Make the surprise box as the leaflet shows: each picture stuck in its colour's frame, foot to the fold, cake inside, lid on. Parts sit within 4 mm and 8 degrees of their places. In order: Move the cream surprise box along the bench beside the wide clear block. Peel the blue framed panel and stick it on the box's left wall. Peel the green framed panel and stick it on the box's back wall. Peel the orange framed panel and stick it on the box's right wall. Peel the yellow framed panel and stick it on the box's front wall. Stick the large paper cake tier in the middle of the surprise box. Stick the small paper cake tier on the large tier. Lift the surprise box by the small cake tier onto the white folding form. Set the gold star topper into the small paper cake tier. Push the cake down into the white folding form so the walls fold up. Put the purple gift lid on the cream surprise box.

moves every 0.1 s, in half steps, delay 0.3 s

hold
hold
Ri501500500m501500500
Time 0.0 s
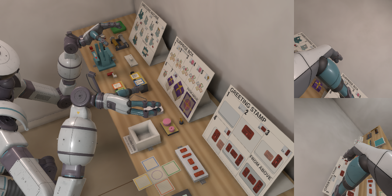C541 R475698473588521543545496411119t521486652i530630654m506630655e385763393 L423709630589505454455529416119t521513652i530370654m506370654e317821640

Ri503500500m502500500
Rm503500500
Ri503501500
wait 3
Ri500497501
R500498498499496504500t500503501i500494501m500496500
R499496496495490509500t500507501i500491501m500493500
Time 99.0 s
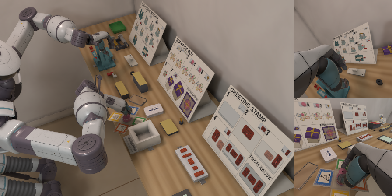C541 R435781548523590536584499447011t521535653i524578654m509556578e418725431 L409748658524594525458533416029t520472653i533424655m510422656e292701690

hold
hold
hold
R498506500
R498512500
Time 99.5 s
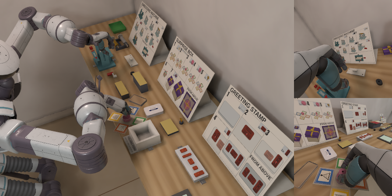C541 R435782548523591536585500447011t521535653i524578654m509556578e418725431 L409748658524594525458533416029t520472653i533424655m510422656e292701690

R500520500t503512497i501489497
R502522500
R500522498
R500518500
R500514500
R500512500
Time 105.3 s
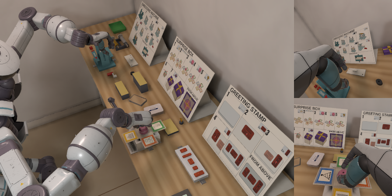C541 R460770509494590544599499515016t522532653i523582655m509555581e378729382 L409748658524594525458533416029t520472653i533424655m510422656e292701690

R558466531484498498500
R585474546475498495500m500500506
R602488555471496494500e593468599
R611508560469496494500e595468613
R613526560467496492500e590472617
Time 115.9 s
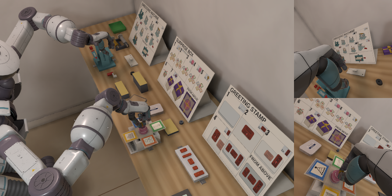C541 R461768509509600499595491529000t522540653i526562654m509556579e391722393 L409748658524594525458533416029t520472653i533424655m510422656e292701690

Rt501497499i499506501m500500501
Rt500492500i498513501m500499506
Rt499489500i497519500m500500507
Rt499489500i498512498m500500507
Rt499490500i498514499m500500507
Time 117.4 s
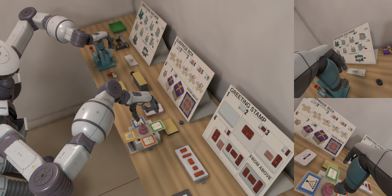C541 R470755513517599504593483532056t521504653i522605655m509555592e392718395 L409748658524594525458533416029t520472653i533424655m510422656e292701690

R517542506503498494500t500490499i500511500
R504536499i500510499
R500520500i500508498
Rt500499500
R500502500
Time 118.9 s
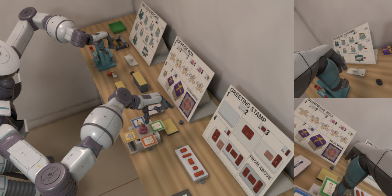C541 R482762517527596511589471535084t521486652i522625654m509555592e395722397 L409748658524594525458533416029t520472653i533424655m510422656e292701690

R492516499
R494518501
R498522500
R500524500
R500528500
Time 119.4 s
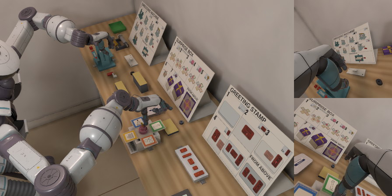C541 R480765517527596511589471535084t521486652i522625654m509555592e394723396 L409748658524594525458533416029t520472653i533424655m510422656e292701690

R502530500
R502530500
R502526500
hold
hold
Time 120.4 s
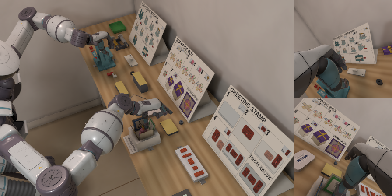C541 R480771517526596510589472535082t521487652i522625654m509555592e395725396 L408748658524594525458533416029t520472653i533424655m510422656e292701690

R500524498t501497499
R500520498t501495499
R500516498t500495498
R500514500t500497499
R502514500t500499499e500498500
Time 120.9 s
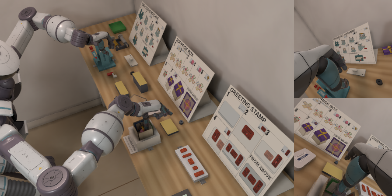C541 R480773517526596510589472535083t522487652i522625654m509555592e395726396 L409748658524594525458533416029t520472653i533424655m510422656e292701690

R500512500t500499499
R500512500t499498499
R500512500t499496498
R500512500t499495498
R500508500
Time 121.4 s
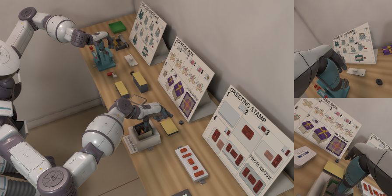C541 R480777517527596510589471535086t522484650i522625654m509555592e395726396 L409748658524594525458533416029t520472653i533424655m510422656e292701690

Rt499496498
R500500500
hold
hold
hold
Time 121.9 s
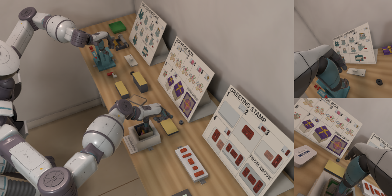C541 R480778517527596510589471535087t521482650i522625654m509555592e395727396 L409748658524594525458533416029t520472653i533424655m510422656e292701690

Rt500498499
hold
hold
R502506498
R502510500
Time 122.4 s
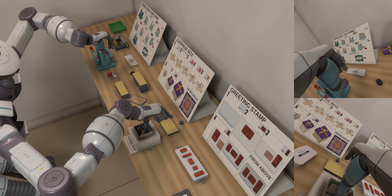C541 R480778517527596510589471535089t521481649i522625654m509555592e395727396 L409748658524594525458533416029t520472653i533424655m510422656e292701690

R502510500
Rt500498499
hold
hold
R500504498
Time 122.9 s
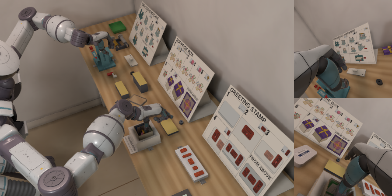C541 R480779517527596510589472535089t521480648i522625654m509555592e395727397 L408748658524594525458533416029t520472653i533424655m510422656e292701690

R498500498
R498496498
R500492500
R502486500
R504480501t500501501
R504474501t500503503
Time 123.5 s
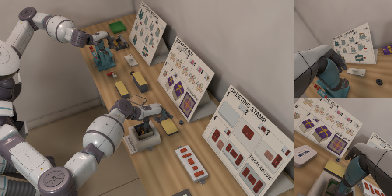C541 R480778517527596510589472535089t521481649i522625654m509555592e395727396 L409748658524594525458533416029t520472653i533424655m510422656e292701690

R504474501t500504503
R502482502t501506503
hold
R500498500
hold
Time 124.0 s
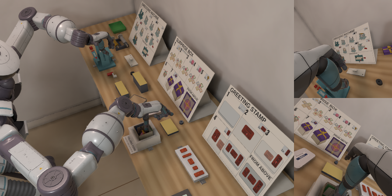C541 R481773517527596510589471535088t521482650i522625654m509555592e395726396 L409748658524594525458533416029t520472653i533424655m510422656e292701690

hold
hold
hold
hold
hold
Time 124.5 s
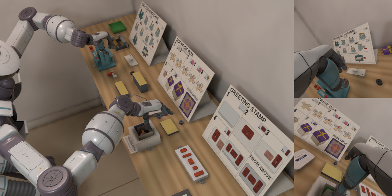C541 R481772517527596510589471535083t522486652i522625654m509555592e395726396 L409748658524594525458533416029t520472653i533424655m510422656e292701690

hold
hold
hold
hold
hold
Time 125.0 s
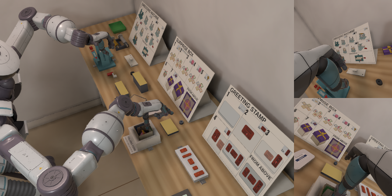C541 R481772517527596510589471535083t522487652i522625654m509555592e395726396 L409748658524594525458533416029t520472653i533424655m510422656e292701690

hold
hold
hold
hold
hold
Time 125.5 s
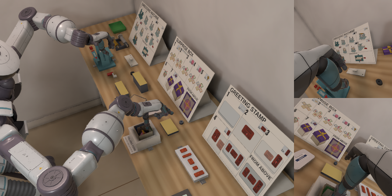C541 R481772517527596510589471535083t522487652i522625654m509555592e395726396 L409748658524594525458533416029t520472653i533424655m510422656e292701690

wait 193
Lt500501500i500497501m500501500
Lt500508501i499485503m499509493
Lt501518502i496470503m497523473
Lt502530501i493464501m498521454
Lt502531499i490464496m499512449
Lt501522497i492477495m501503468
Lt500512498i495486496m502500484
Lt500506498m501499494
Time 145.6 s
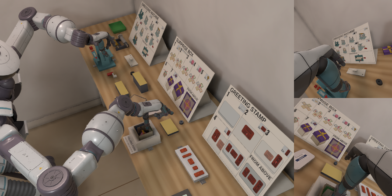C541 R481772517527596510589471535083t522487652i522625654m509555592e395726396 L409748658524594525458533416049t520489655i530395658m507444628e292701690

hold
hold
Lt500501500
hold
hold
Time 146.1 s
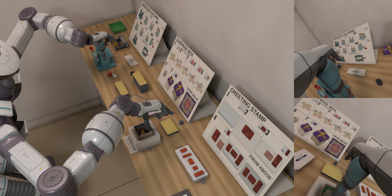C541 R481772517527596510589471535083t522487652i522625654m509555592e395726396 L409748658524594525458533416084t522513652i522371653m508446593e292701690

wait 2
R500476500 L508502499t500492501i500510502
R500450500 L516504496t500488501i500514502
R500434500e500478500 L533508492t500486501i500515501
R500440498e496474501 L551512487498502500500t500488500i500512500
R501454492500498500500 L574516482496504501500t500489500i500511500
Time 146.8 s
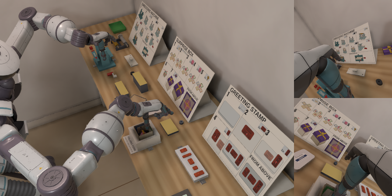C541 R481771517527596510589471535083t522487652i522625654m509555592e395725396 L409748658524594525458533416083t522512652i522372653m508445593e292701690

R501470480 L588520481494504501500t500489500i500511496e572500479
R500470454498494498500 L598520479494506501500t500490497i500511491e577500474
R500464425498492496500 L600520479492508499500t501489490i502510486e575504472
R499462395495490495500 L600520479490510499500t502489483i502509485e569506473
R497468379495488493500 L598520481488510500500t502491483i502509489e565510473
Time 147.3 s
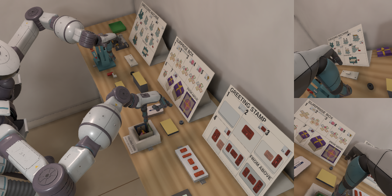C541 R481758516527596511589471536083t522487652i522625654m509555592e393721395 L423752654523595522456530415052t522492653i522395654m508445593e305701686

R497478369495486493500 L601520485488510500500t501493489i501503495e565512471
R499484367495484493500 L604522491488512500500t500495496i500503499e561516472
R499490365495486493500 L604522497488512500500i500502500
R499494365495486493500 L603522503486512500500
R499498365495486493500 L602520509486512500500e560526468
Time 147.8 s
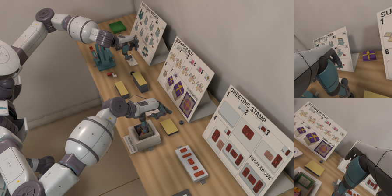C541 R480750490532594509583468545083t522487652i522625654m509555592e376725380 L448757649523597512450522417028t524476634i525410635m508445593e323702679

R499498365495486493500 L601520517486512502500e562524464
R499500365495486493500 L600520523488510502500t500498499i500503499m500500499e558526462
R499502367495486493500 L601522529490510499500t500499500i500501500m500501500e561534460
R499504381495486495500 L597528536490508499500t500499500i500501500e565536453
R499504401495488495500e460520489 L592534541492508501500t500499500i500499500m500500501e562540450
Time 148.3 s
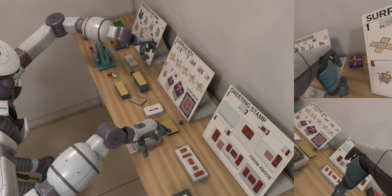C541 R479748457537592509574464557083t522487652i522625654m509555592e353733368 L474763649521598498441511420024t524473634i525412635m508445593e339708670

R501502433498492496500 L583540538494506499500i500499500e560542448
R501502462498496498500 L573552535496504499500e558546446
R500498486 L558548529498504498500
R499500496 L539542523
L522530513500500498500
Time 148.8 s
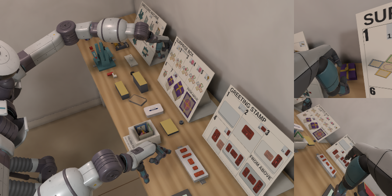C541 R479749429541591510566463565083t522487652i522625654m509555592e340738364 L497770657518598488435503424021t524471633i525413635m508446593e355717658

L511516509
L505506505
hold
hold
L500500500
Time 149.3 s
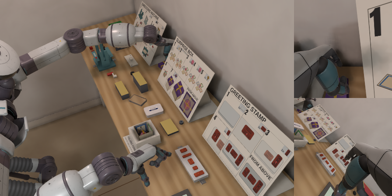C541 R479749427541591510566463566083t522487652i522625654m509555592e340738364 L507779661517597486434501425021t524471633i525413635m508446593e363725649

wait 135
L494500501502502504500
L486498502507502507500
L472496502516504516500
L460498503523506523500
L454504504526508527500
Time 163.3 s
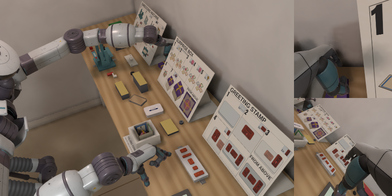C541 R479749427541591510566463566083t522487652i522625654m509555592e340738364 L507779661517598487434502425021t524471633i525413635m508446593e363725649

L456508506523506525500e500476498
L468508504517504520500
L480504503512502513500
hold
hold
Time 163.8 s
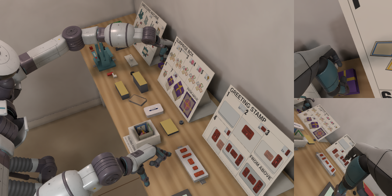C541 R479749427541591510566463566083t522487652i522625654m509555592e340738364 L497780663500600504430503429021t524471633i525413635m508446593e362720649

hold
hold
hold
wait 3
L498510502
L497522506
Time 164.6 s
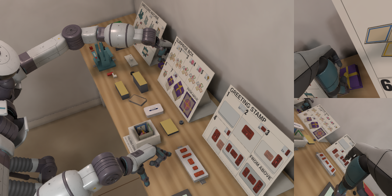C541 R479749427541591510566463566083t522487652i522625654m509555592e340738364 L494780663495599509429503430021t524471633i525413635m508446593e363718649

L495538509
L497544506
L496542502
L500530500
L500514500
L500508500
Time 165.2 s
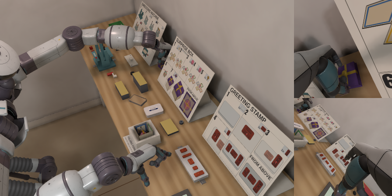C541 R479749427541591510566463566083t522487652i522625654m509555592e340738364 L493787665494599509429503430021t524471633i525413635m508446593e362722650

hold
hold
Li500500501
hold
hold
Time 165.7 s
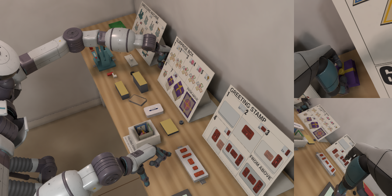C541 R479749427541591510566463566083t522487652i522625654m509555592e340738364 L493791665495599509429503430021t524471633i525413635m508446593e362724650

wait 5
Lt500499500
Lt500496500i500504501
Lt500492500i501508500
Lt500490500i501511500
Lt500491500i501511500
Lt501503499i500499500m500500499
Lt501503499i500498499m500500497
Lt501501498i500500498m500501496
Lt501494498i501506498m500500496
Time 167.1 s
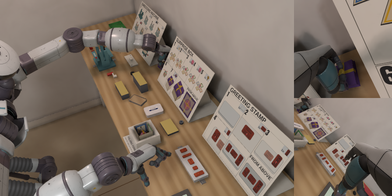C541 R479749427541591510566463566083t522487652i522625654m509555592e340738364 L493790665495599509429503430007t524462634i526424635m508446593e362724650

Lt500494499m500500496
Lm500500496
L500496500t500496499i500504500m500500496
L500490500t500495499m500500496
L499480496t500496499m500500496e500480498
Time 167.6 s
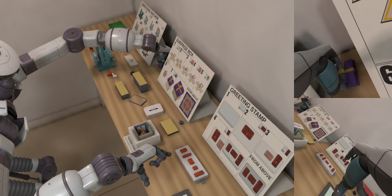C541 R479749427541591510566463566083t522487652i522625654m509555592e340738364 L493791665495599509429503430005t525461632i527426633m509446588e362724650

L499468492t500497500m500500496e498474498
L492440483500502500500t500498500i500502500m500499497
L482416472
L463406460i500503499m500499500
Re502500500 L443412449t501497498i501504498e456438536
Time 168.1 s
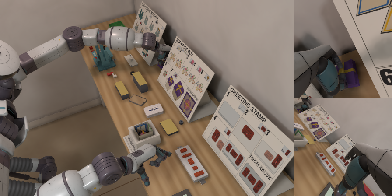C541 R479749428541591510566463566083t522487652i522625654m509555592e340738364 L493787664495599509429503430005t524461632i527426634m509446582e362721650

L420434444t501496498m500500499e442444548
L407452437498502502500t501495498i501505498e434450551
L399470432498504502500e432460551
L396480429t501494498i501506497e441468542
L403486420498502502500e453474530
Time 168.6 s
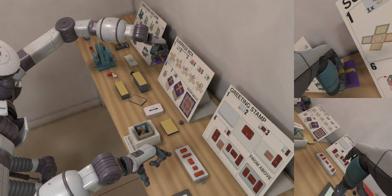C541 R479749427541591510565463566083t522487652i522625654m509555592e340738364 L482768654495599510428503430005t524461633i527426635m509444580e353708658

L412488411498502502500t501493498i501507497m500499499e466476518
L428490398498504502500e486480504
L445492388e505480489
L464496380499504504500e528480470
L482496373501504504500e543482458
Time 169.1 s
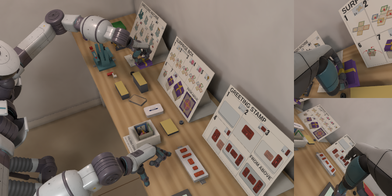C541 R479749427541591510565463566083t522487652i522625654m509555592e340738364 L457762635496599510426504432005t525461633i527427634m509444579e339700668

L496496372500504502500e559484442
L507496370t500494498i501506498e564488435
L514498371498504500500t500495498i501505498e567488427
L516498371498504502500i501504498e567492423
L518498373500504502500i501505497e564492419
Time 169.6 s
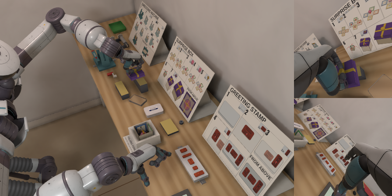C541 R479749427541591510566463566083t522487652i522625654m509555592e340738364 L449760606496599510424503435005t525461633i527427635m509444578e345695661

L520498372500504500500t501497499i501503498e562494415
L520498372i501504498m500501501e559494410
L518498373500504500500t501496499e556498406
L518498375500504500500t501495498i501505498e552500405
L520496374500504498500t501494498i501506498e549500399
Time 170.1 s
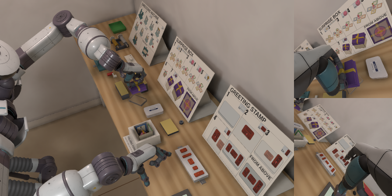C541 R479749427541591510566463566083t522487652i522625654m509555592e340737364 L452760574495599510422503437005t524461633i527426635m509444578e361693641

L520498374t501493498i501507497m500499499e545504397
L518500373500502498500e545518395
L518508375e546546401
L518516377498502500500e540544400
L517532395
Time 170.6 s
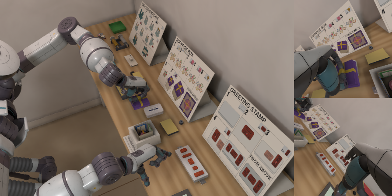C541 R479749427541591510566463566083t522487652i522625654m509555592e340738364 L457759542496599510421503439005t525461633i528427635m509445579e374693616

L512544418500502498500
L506548451
L503536477e510532483
L501520496t500495498i500505498e508528497
Lt501497499i500503499e504516501
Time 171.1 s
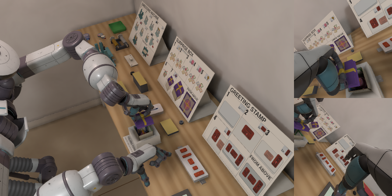C541 R479749427541591510566463566083t522487652i522625654m509555592e340738364 L460765514495599510420502440005t525461633i527427635m509444578e383702592

L500500500m500501502
hold
Lt500497499m500501502
hold
hold
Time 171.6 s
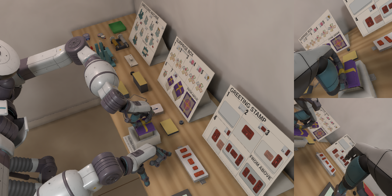C541 R479749428541591510566463566083t522487652i522625654m509555592e340738364 L461770511496599510420503440005t525461633i527426635m509444579e384707590

hold
hold
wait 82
L496504501500500498500
L492508503
L492512503501500496500
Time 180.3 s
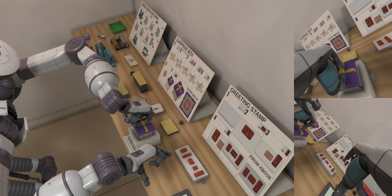C541 R479749427541591510566463566083t522487652i522625654m509555592e340738364 L461770511496599510420503440005t525461634i527426635m509445581e384707590

L494516501
L496514499
L498510500e504520503
L500504500
hold
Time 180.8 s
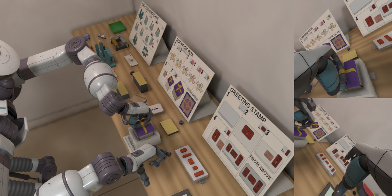C541 R479749427541591510566463566083t522487652i522625654m509555592e340738364 L460773511499599510420505440005t525461634i527426635m509445581e384708591

hold
hold
hold
hold
hold
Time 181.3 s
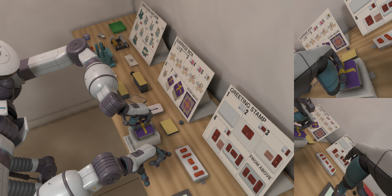C541 R479749427541591510566463566083t522487652i522625654m509555592e340738364 L459773511499599510420505440005t525461634i527426635m509445581e385711591

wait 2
L500506500
L500514500
L500520500
L500518500
L500518500
L500516500
L500512500i501504498m500500501
